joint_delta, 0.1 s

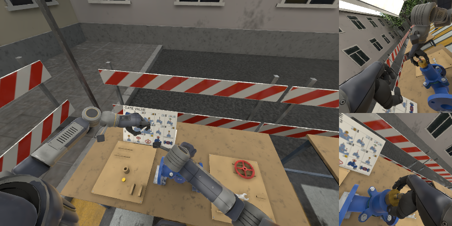R joints 1 25 -60 96 -15 -100 74, 430 2 1019, -1 -1 -100, 94 -33 0, 48, tips 16 15 125, 24 77 126, 7 78 126, -10 43 56, -22 42 51. L joints 75 60 -88 87 120 -60 -74, 479 203 1122, 17 -42 -89, -33 83 -45, 13, tips 18 -27 107, 17 -67 107, 6 -43 74, -10 -40 66, -22 -39 59. Torso joints 775. Base. Camera 115 17 1639, 70 12 -70, 17 -99 0

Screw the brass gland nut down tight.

R663438434570562663212512t500494500i500505500m499507500r500498504l500498503 L500500499501499501500501t500500500i500500500m500500500r500500500l500500500 B500500500
